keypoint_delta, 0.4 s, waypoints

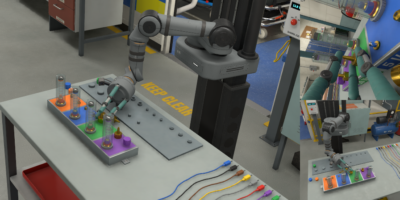R -93 922 1475, -36 15 -92, -76 52 39, 32. Base. Camera 990, 5 50 87, 100 -9 0

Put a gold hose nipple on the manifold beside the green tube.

R500500500512492493487508506 B500500500
